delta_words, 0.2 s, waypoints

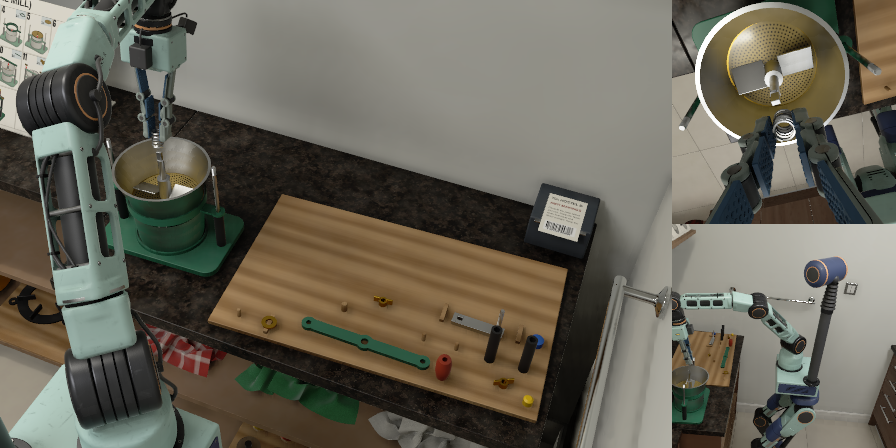R -295 917 1150, -5 98 -21, 94 -2 -35, 19. Base. Camera 2013, 2 71 71, 100 -2 0

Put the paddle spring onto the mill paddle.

R left 4 down 10 away 2 tipaway 0 close 19 B500500500
